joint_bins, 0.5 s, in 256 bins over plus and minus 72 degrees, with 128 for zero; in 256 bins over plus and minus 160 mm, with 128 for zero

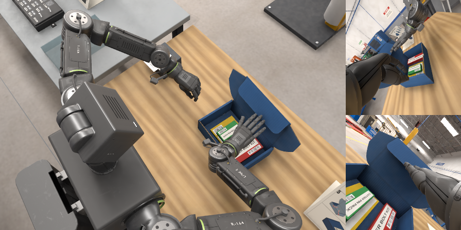R joints 75 30 -117 113 -11 -72 111, 520 -34 936, 49 11 -86, 84 18 51, 24, tips 47 87 62, 22 120 82, 4 128 87, -14 121 83, -34 103 72. L joints 83 73 -107 118 113 -23 -46, 435 186 982, 11 -23 -97, -41 88 -26, 0, tips 13 -36 104, 18 -57 106, 3 -42 106, -10 -42 103, -23 -44 91. Torso joints 801. Base. Camera 89 -294 2034, 21 39 -90, 84 -54 -4

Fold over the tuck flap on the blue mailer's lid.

132 132 131 144 141 119 121 68 129 127 128 128 128 128 128 128 128 128 128 128 128 128 128 128 128 128 128 128 128 128 0 128 128 128 128 136 128 128 128 128 128 128 128 128 128 128 128 128 128 128
